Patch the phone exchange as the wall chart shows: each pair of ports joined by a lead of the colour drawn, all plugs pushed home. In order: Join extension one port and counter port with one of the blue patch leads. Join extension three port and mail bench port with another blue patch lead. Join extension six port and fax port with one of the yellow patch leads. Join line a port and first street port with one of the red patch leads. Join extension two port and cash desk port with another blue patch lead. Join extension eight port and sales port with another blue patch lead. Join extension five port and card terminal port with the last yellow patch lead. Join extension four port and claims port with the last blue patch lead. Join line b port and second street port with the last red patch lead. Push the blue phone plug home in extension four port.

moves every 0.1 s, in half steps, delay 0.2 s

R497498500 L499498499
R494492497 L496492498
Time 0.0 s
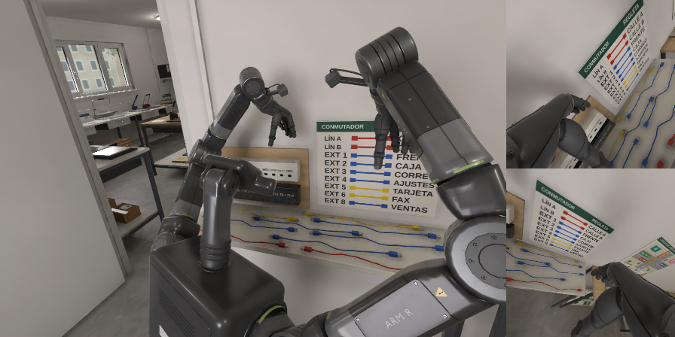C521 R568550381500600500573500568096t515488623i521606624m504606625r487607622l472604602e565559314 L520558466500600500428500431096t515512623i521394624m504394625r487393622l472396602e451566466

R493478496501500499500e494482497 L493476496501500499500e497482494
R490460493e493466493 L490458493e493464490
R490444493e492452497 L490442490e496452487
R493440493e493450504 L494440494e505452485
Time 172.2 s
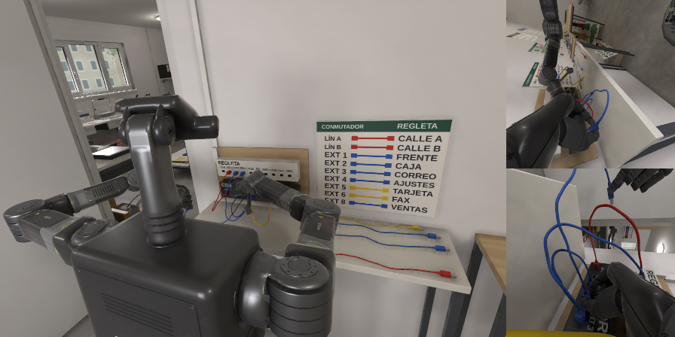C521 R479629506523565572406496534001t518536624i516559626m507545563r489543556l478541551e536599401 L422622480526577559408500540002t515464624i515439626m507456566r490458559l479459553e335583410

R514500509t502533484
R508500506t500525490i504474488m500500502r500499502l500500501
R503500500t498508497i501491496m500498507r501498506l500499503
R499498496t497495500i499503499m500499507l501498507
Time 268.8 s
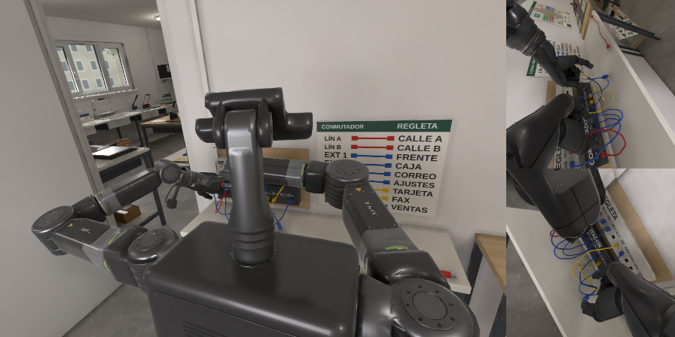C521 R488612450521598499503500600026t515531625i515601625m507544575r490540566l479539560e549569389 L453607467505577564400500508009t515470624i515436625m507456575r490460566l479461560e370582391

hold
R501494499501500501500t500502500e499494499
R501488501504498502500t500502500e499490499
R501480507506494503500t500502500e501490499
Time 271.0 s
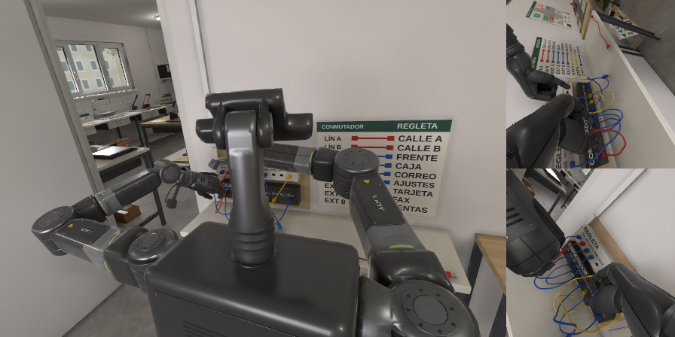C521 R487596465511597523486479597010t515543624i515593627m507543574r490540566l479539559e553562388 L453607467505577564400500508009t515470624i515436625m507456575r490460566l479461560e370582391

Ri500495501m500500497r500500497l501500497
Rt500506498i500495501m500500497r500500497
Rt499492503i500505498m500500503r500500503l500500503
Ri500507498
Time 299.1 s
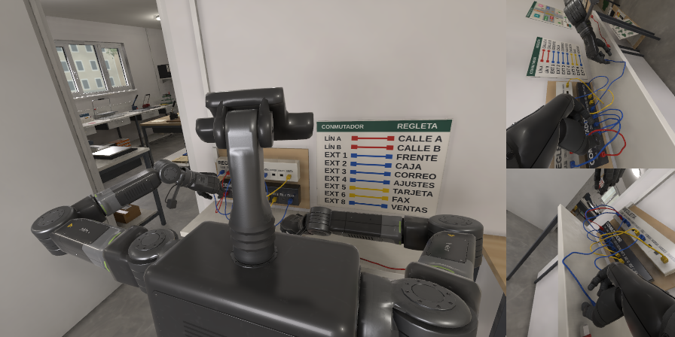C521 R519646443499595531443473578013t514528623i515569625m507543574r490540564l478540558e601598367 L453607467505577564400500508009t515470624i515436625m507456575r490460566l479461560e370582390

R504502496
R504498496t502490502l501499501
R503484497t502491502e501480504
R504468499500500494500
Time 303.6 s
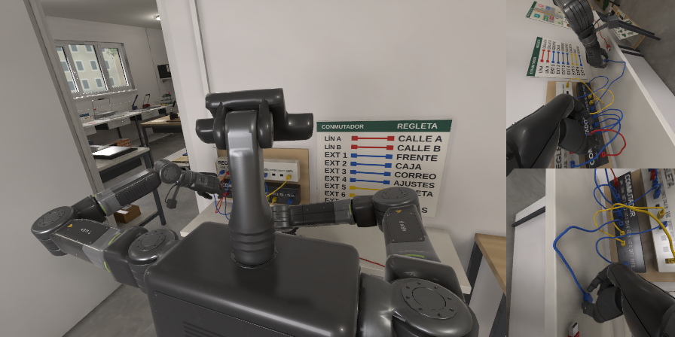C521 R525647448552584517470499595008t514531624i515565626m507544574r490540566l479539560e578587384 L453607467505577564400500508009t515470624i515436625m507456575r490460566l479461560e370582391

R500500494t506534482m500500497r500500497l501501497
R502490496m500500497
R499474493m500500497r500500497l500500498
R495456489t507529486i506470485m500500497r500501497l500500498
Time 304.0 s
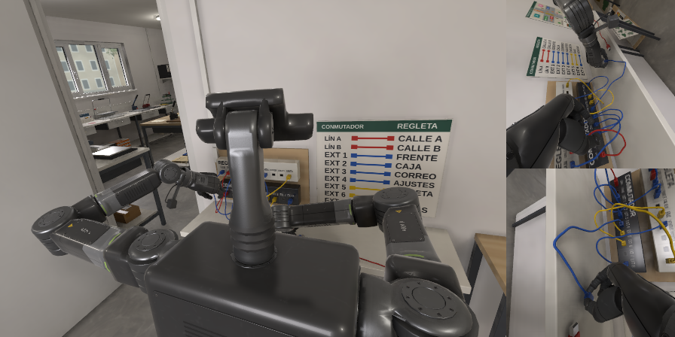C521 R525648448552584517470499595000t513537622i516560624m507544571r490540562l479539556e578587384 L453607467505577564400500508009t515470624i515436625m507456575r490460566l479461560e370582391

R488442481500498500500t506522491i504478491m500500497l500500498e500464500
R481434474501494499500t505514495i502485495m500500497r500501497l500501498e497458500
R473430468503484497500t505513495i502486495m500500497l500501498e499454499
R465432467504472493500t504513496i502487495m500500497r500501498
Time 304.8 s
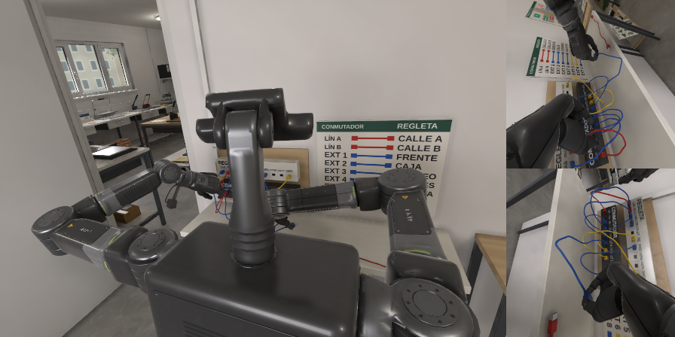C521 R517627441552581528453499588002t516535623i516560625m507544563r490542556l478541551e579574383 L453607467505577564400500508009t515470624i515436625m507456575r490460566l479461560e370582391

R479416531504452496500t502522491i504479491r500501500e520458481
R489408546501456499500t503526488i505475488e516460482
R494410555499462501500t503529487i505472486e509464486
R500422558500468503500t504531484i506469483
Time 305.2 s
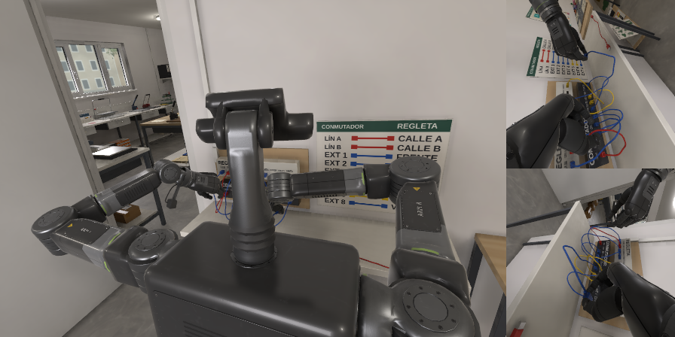C521 R510614443544577547426500568002t516536623i516560625m507545563r490543555l478542551e583566380 L453607467505577564400500508009t515470624i515436625m507456575r490460566l479461560e370582391

R505440564500474503500t504534482i507466481
R513470565499482501500t504533483i507467482
R519496570497488503500t504531484i507468483
R524516574497494503500
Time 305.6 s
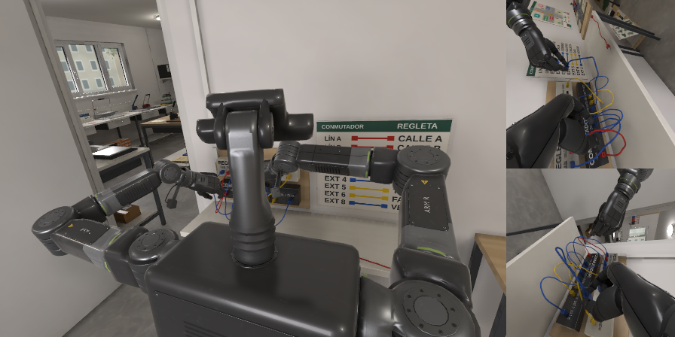C521 R509596456529577557411500545000t516537623i516560625m507545563r490543556l478542551e583561378 L453607467505577564400500508009t515470624i515436625m507456575r490460566l479461560e370582391

R527524571t504529486i506470485
R525526567499500501500t504527487i506471486
R521520554499500501500t503527487i505472486e468522519
R515514539499500501500t503526488e473510512
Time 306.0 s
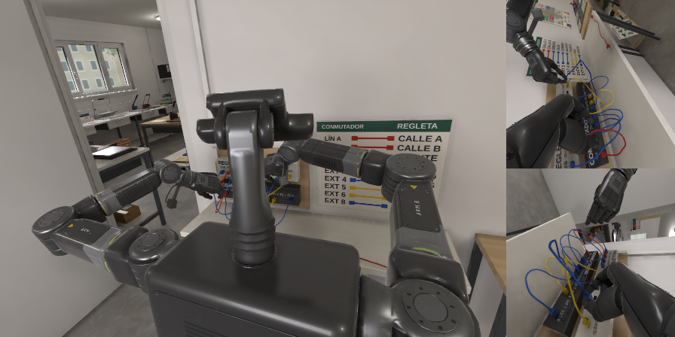C521 R513598472525579556409500540000t516537623i516560625m507545563r490543556l478542551e579566382 L454607467505577564400500507009t515470624i515436625m507456575r490460566l479461560e370582391

R508506523t503525488i505473487e479506509
R504502510t502522490i503476489
Rt502514495i501484494m500500499r500500499l500501500
Rt502509497i501489496
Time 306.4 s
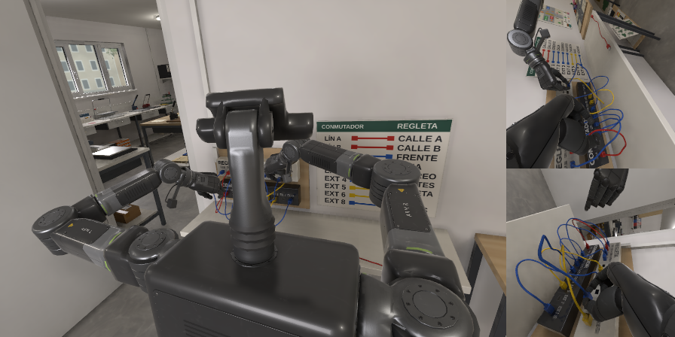C521 R516601481524580555409500541001t515537623i517560625m507545563r490543556l478542551e574570385 L454607467505577564400500508009t515470624i515436625m507456575r490460566l479461560e370582390

R503496497
hold
Rt502512496i501488496
Rt502513495i501487495m500500501
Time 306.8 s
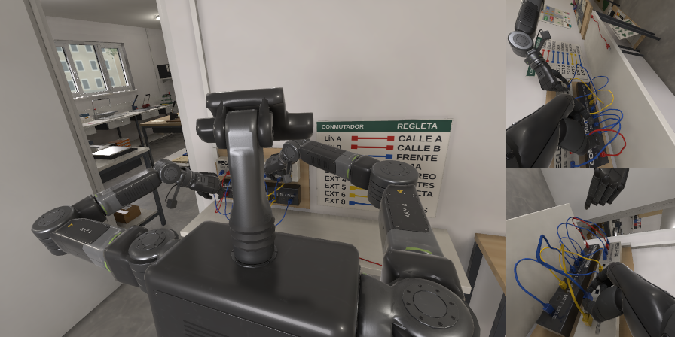C521 R516602482524580555409500541002t515535623i516560625m507545562r490543555l478542551e573570385 L454607467505577564400500508009t515470624i515436625m507456575r490460566l479461560e370582391

R501498501503500500500
R503498506504502502500t502513496
R503498509506502500500
R501498507507500502500
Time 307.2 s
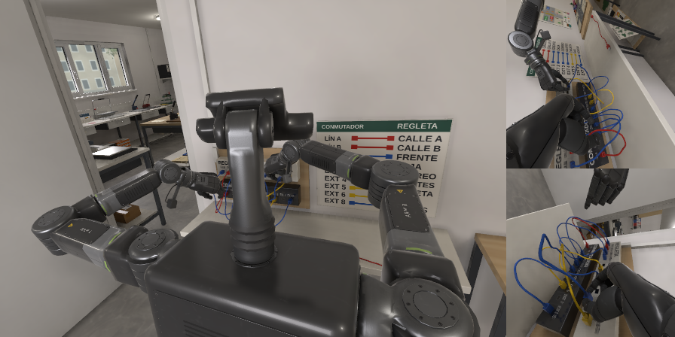C521 R516602482524579556409500541002t515535623i516560625m507545562r490543555l478542551e573570385 L453607467505577564400500508009t515470624i515436625m507456575r490460566l479461560e370582391

hold
hold
R503496497
hold
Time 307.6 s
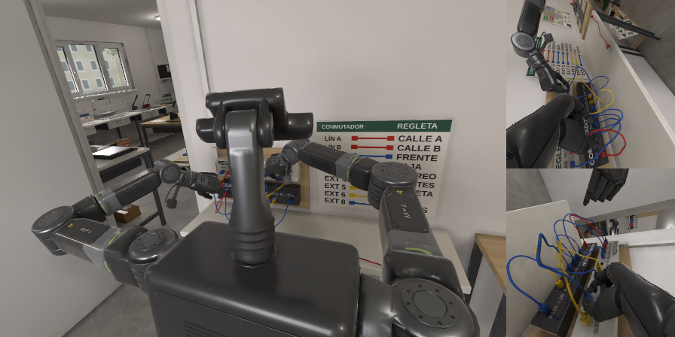C521 R516602484524577558409498541002t515535623i516560625m507545563r490543555l478542551e573571385 L453607467505577564400500508009t515470624i515436625m507456575r490460566l479461560e370582391

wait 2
R500498500
hold
R500498503499500501500
R501498504
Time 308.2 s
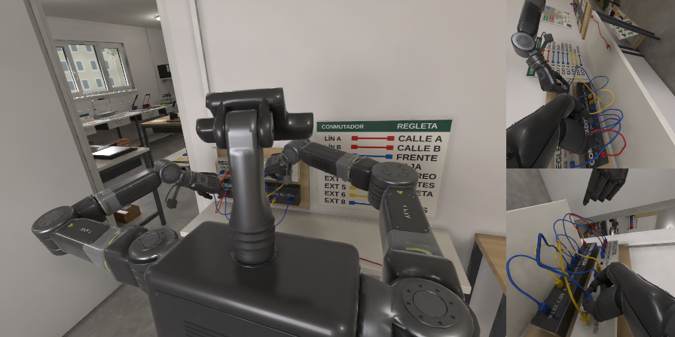C521 R517602484524577559409497541002t515535623i516560625m507545563r490543555l478542551e573571385 L454607467505577564400500508009t515470624i515436625m507456575r490460566l479461560e370582391

R501500507
R503498509501498501500
R507498507504496499500
R511496506506494497500t501516494i503485495r500500501l501499500
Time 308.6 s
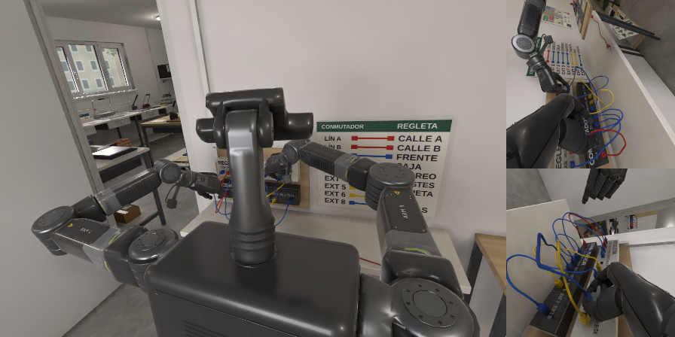C521 R516602485524578558409497541002t515535623i516560625m507545563r490543555l478542551e572572386 L453607467505577564400500508009t515470624i515436625m507456575r490460566l479461560e370582391

R514498506506492497500t500519492i503482492
R514498506504494499500t501522491i504478491
R510500504503496500500t501525489i505475488
Rt502527487i506471486
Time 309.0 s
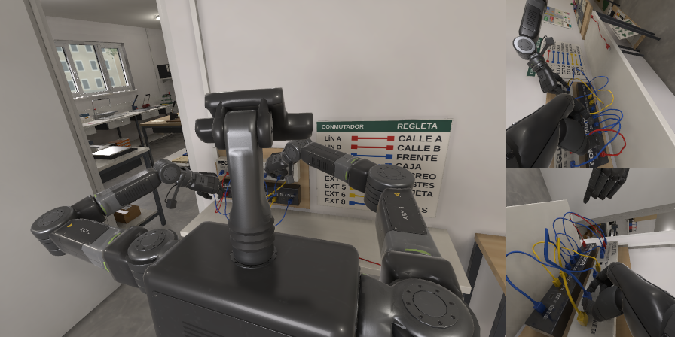C521 R517602486522576561407497537001t517536623i516560625m507545563r490543556l478542551e572573386 L453607467505577564400500508009t515470624i515436625m507456575r490460566l479461560e370582391

Rt502528486i506470485
Rt501528486
hold
hold
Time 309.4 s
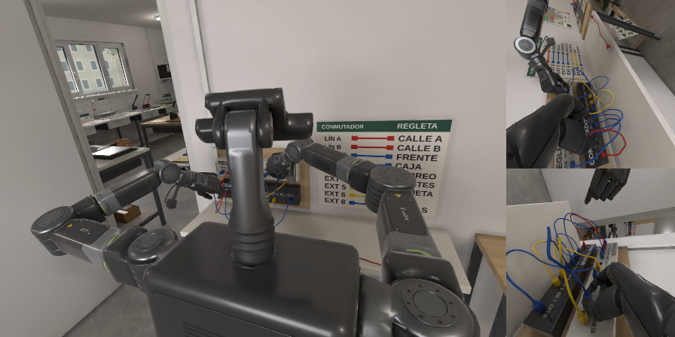C521 R517602487520576562406497535000t517537623i516560625m507545563r490543556l478541551e572574386 L453607467505577564400500508009t515470624i515436625m507456575r490460566l479461560e370582391

R510500507504500499500
R512500510509500497500
R515500513510502496500
R519500517510502496500
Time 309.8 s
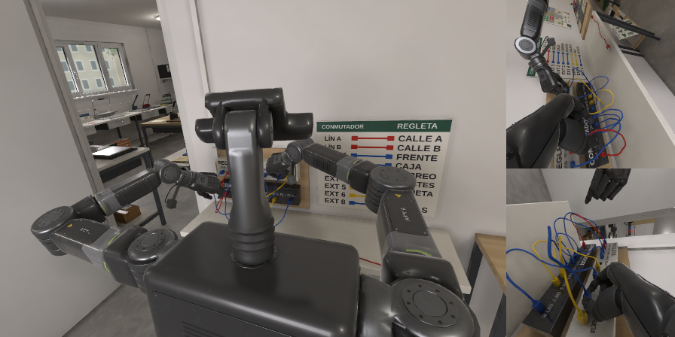C521 R517602487520575563406497535000t517537623i516560625m507545563r490543556l478541551e573574386 L453607467505577564400500508009t515470624i515436625m507456575r490460566l479461560e370582391

R521502522
R521502519
R518502516
Rt501527487
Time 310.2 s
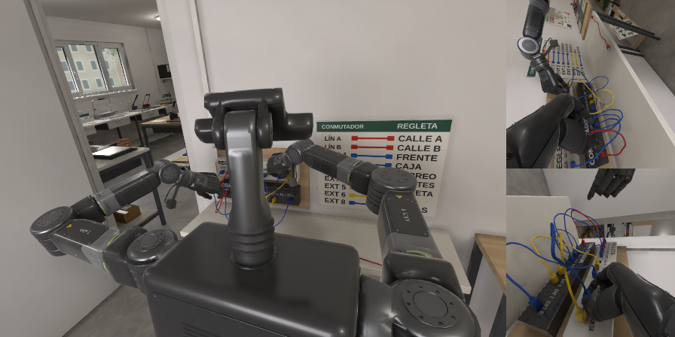C521 R518602488522571567406497534000t519538622i516560625m507545563r490543556l478541551e573575386 L453607466505576564400500508009t515470624i515436625m507456575r490460566l479461560e370582391

hold
hold
R511502509t499514495i502484494
R507502504t499500500i500499500
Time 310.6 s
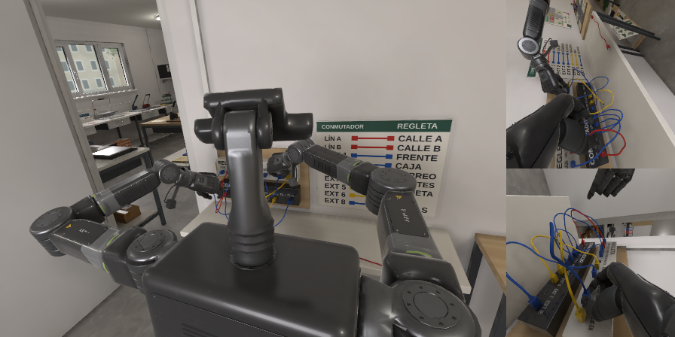C521 R518601488522571567406497534000t520538622i516560625m507545563r490543556l478541551e573575386 L453607466505576564400500508009t515470624i515436625m507456575r490460566l479461560e370582391

R501502499t499499500i500501500
R497500494t500499500i501502500
R497500494i500501500
hold
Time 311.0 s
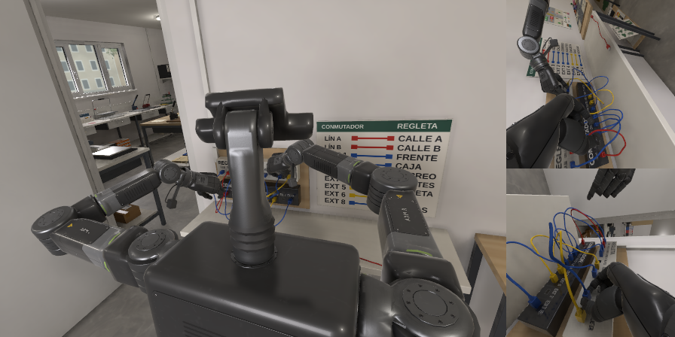C521 R518602488522571567406497535003t519535623i516562625m507545563r490543556l478541551e573574386 L454607467505577564400500508009t515470624i515436625m507456575r490460566l479461560e370582391

hold
Rt497496501i500497500m499498512r500497510l501498509
R500498497501502499500
R500498497500504497500t497497501i500496500
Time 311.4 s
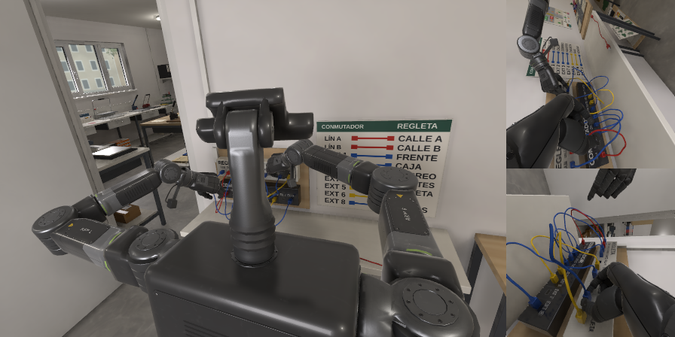C521 R518602488523571567406497535005t519534623i516563625m507545563r490543556l478541551e574574385 L454607467505577564400500508009t515470624i515436625m507456575r490460566l479461560e370582391

R501496499500506497500i500496501
R503496497499506499500i500496500
R503496497499506499500t500511497i502490496m500501498r500500499l500500499
R504498499500506497500t502524491i504478489m500500497r500500497l500500497
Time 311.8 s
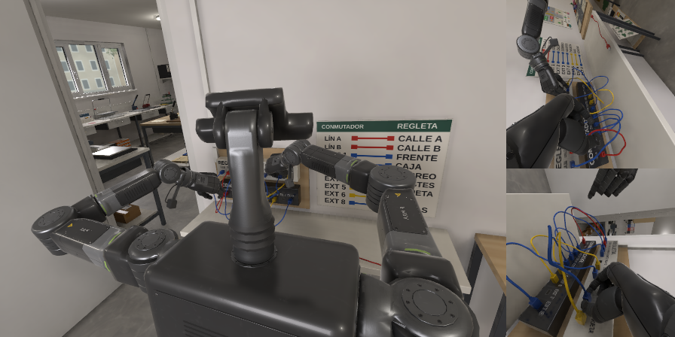C521 R517602488526571566407498538005t516531624i516559626m506543575r490540566l479539560e573573386 L453607467505577564400500507009t515470624i515436625m507456575r490460566l479461560e370582391

R506498500500504497500t504533485i506469483m500500497
R508498503m500500497r500500497
R510498507i504469483m500500497r500500497l501500498
R515498510m500500497l501501498
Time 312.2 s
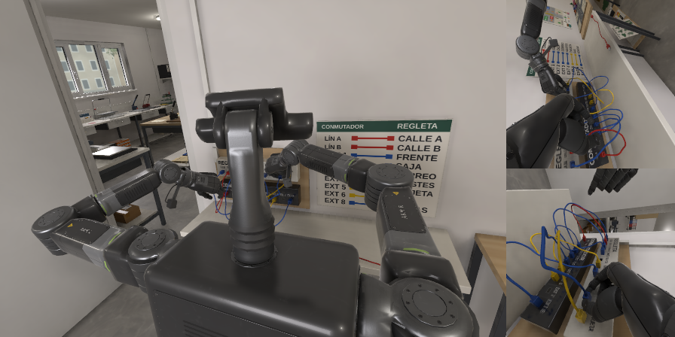C521 R518602488529571565409500541001t516535623i518558625m506543572r490540564l479539557e572572386 L453607467505577564400500508009t515470624i515436625m507456575r490460566l479461560e370582391

R518500513m500500497r500500497l501501498
Rm500500497r500500497l500500498
hold
Rt502530486m500500497r500501497l500500498
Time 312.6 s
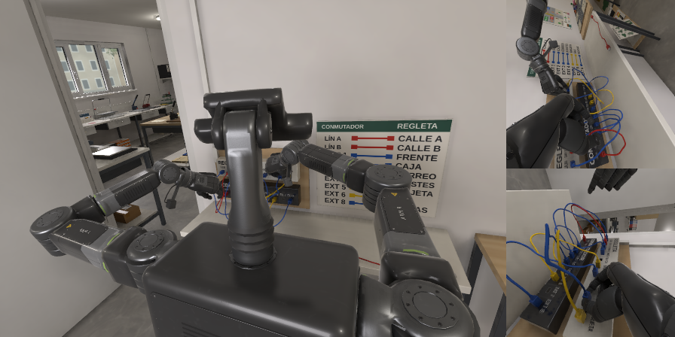C521 R518602489528571564408500540001t517535623i517558625m506544568r490540560l479540555e571573386 L453607466505576564400500508009t515470624i515436625m507456575r490460566l479461560e370582391

hold
Rm500500497l500501498
R515500510t501516494i502484493m500500499l500500499
R511500506t501500500i500499500m500500502r500499501l500500501
R507500502t500499500i500501500m500500502e500488497
R502500496t499498500i500501500e500492500
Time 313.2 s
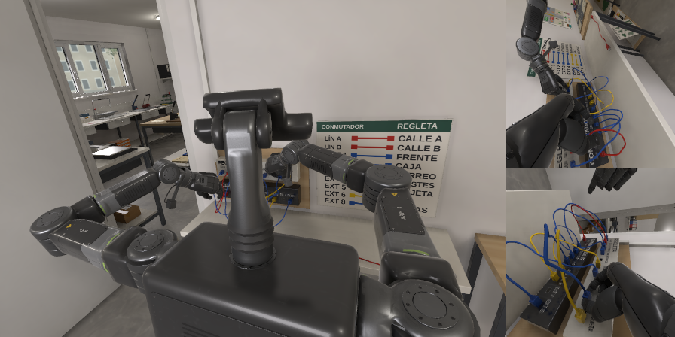C521 R518602489528571564408500540001t517535623i517558625m506544564r490541557l479541552e571573386 L453607466505576564400500508009t515470624i515436625m507456575r490460566l479461560e370582391

R497498494t499497500i500500499e497494500
R499498493i500500499
hold
Rt500498500
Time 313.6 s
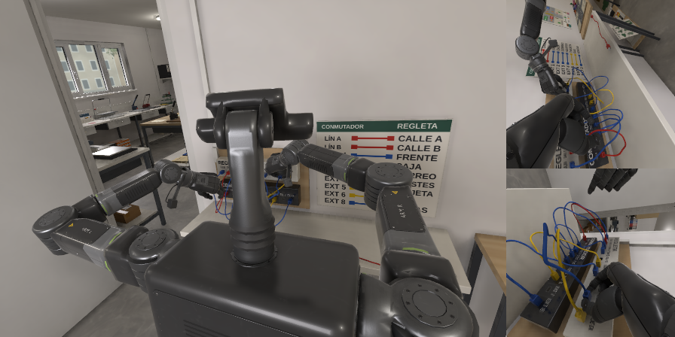C521 R518602489529571564409500541004t517534623i517561625m506544566r490540558l478540553e571572386 L454608467505577564400500508009t515470624i515436625m507456575r490460566l479461560e370582391

R500498497
Rt501497500
Rt499499501i499500500m500500508r500500508l500499506
Rt499502500i499498499m500500504r500500505l500499504 Lt500503500i500497500
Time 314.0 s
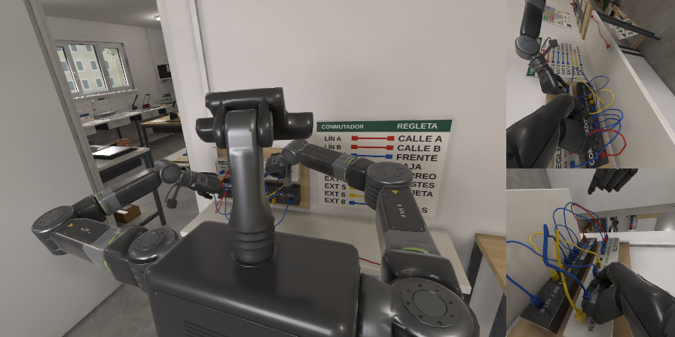C521 R518602489529571564409500541005t516533623i517562625m506544566r490540558l478540553e571571386 L454607467505577564400500508009t515470624i515436625m507456575r490460566l479461560e370582391

R500494494t499501501i499500500m500500503
R500488492t499497501i499503501m500500502r500500502l500500502
R496476482t499494501i499505501m500500502
R494468470i500505501m500500502
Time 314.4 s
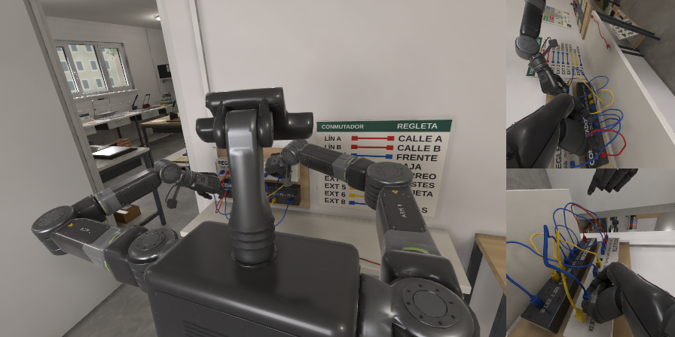C521 R518602488529571564409500541005t515533624i516561624m506544570r491540563l478539557e571571386 L454607467505577564400500508013t515472624i515434625m507456575r490460566l479461560e370582391

R490460452i500503500m500500502r499501501l501500501
R492456433500502500500t500499500 L504496496
R501466417499506501500 L514498492500496500500
R517480404499512501500 L529498487500494500500
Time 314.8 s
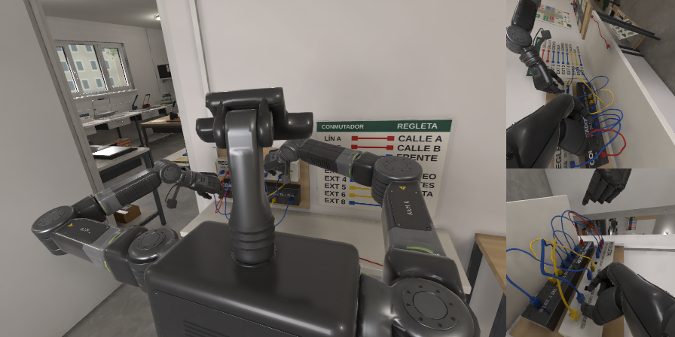C521 R516595481529571565409500541013t515527624i515566625m506543573r490540566l479539559e575567384 L453607467505577564400500508013t515473624i515433625m507456575r490460566l479461560e370582390

R541500398497518503500e568472455 L547500480500492500500
R563516398497526503500 L564500475500490500500
R579530400494532503500 L577500471500486500500
R585536400494534503500 L581500469500484500500
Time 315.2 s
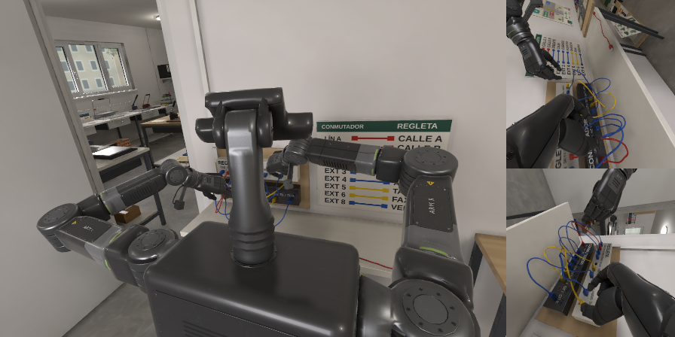C521 R519592465533571562412499547013t515527624i515567625m506543574r490540566l479539559e587561376 L458608465503577564400500504013t515473624i515433625m507456575r490460566l479461560e372582393

R589538402494536503500 L583502468500484500500e545486565
R592540399494536503500 L583502468500486500500e556482568
R590540400494536503500 L583500468500486500500e565482571
R592538402494536503500e555510433 L581504467500484500500e577486573
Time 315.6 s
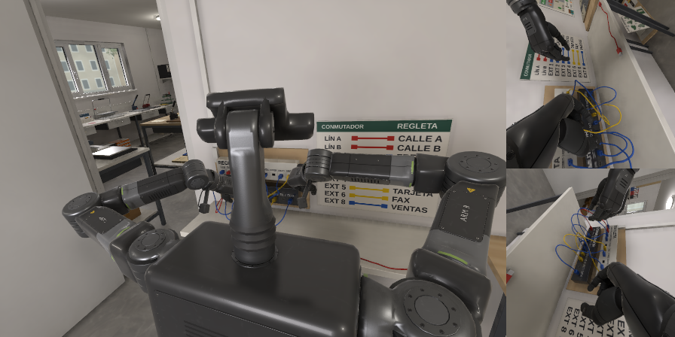C521 R538600442545574550427499568013t515527624i515567625m506543574r490540566l479539559e601562365 L476609459495577564400500492013t515473624i515433625m507456575r490460566l479461560e379580405

R597538408496536504500e554514429 L582508464500480500500e590488574
R603536413496536504500e552518418 L583512462499478499500e603490573
R611538425496536504500e553526416 L583520460497474497500e617492568
R616534436496536504500e549532406 L582524458497470497500
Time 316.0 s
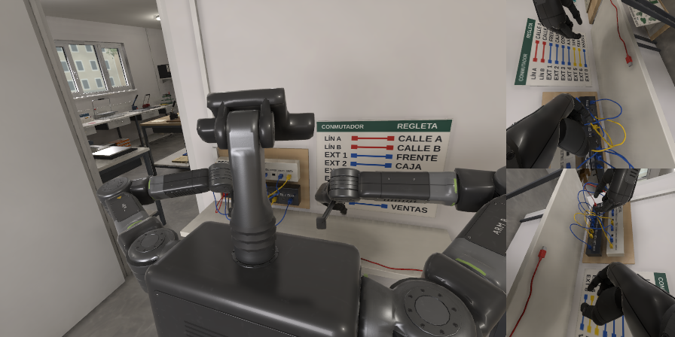C521 R558608422554576536446498584013t515527624i515567625m506543574r490540566l479539559e614564351 L493610452487577563402500480013t515473624i515433625m507456575r490460566l479461560e395577420

R622534442497538506500e542530399 L583526457497466497500
R623532444498538504500 L582530455494464497500
R622528445500536506500 L582528455496464496500
R620534444498534504500 L579534455494464497500
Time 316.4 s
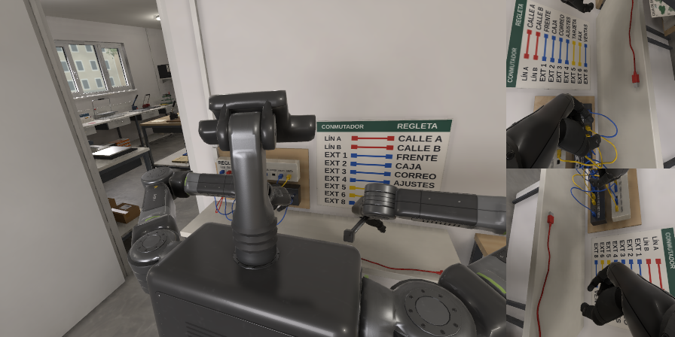C521 R582615409558579520469498595013t515527624i515567625m506543574r490540566l479539559e623571332 L509615444476579557409501459013t515473624i515433625m507456575r490460566l479461560e421576433

R617532449498536504500 L577532459496464496500e639510501
R611534455498538504500 L572534462496462496500e629490488
R593542467500542506500 L560544473497458497500e618482479
R568550479500546506500 L546550484496454498500e598482476
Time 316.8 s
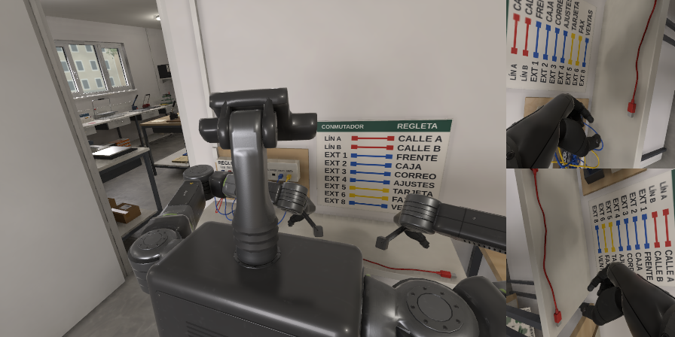C521 R607623398558581505494498600013t515527624i515567625m506543574r490540566l479539559e627577310 L525623435465582546422502437013t515473624i515433625m507456575r490460566l479461560e450578436

R540556495498546504500 L527556496494454497500e578490475
R520552506499544501500 L514552506496456496500e557492479
R505540509499534501500 L504542510497466497500e539506485
R500526506500522500500 L501528507499478499500e524512491
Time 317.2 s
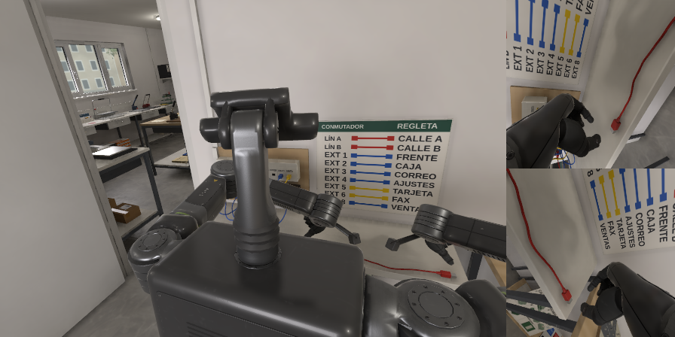C521 R619632393553584489522499598013t515527624i515567625m506543574r490540566l479539559e628581307 L534632431455583532443500418013t515473624i515433625m507456575r490460566l479461560e471575431

R499510501500512500500 L500512500500490500500
hold
L497498497
R497498500
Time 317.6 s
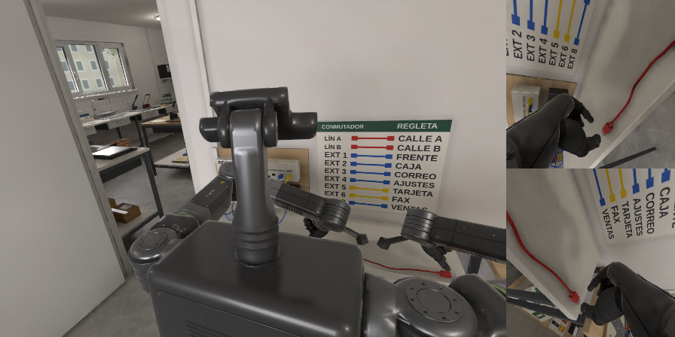C521 R620639394550584479539500592013t515527624i515567625m506543574r490540566l479539559e627582315 L535639433450584523458500409013t515473624i515433625m507456575r490460566l479461560e477577429

R497498500
hold
L497498500
R494496500 L496498501
hold
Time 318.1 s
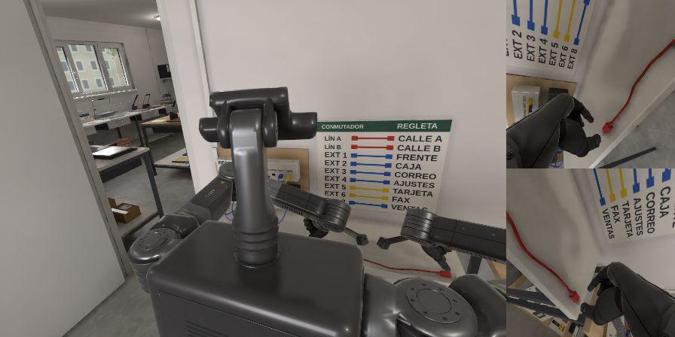C521 R620639394550584479539500592013t515527624i515567625m506543574r490540566l479539559e627582316 L534639433450584523458500409013t515473624i515433625m507456575r490460566l479461560e477577429

hold
hold
hold
Le496524504
Le490550507
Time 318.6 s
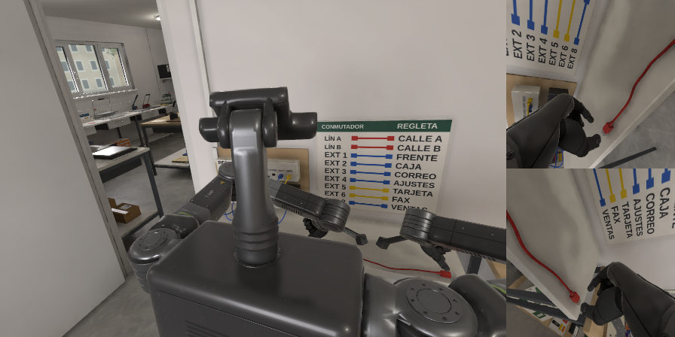C521 R620639394550584479539500592013t515527624i515567625m506543574r490540566l479539559e627582316 L534639433450584523458500409013t515473624i515433625m507456575r490460566l479461560e477577429

Le489564505
Le493558501
hold
hold
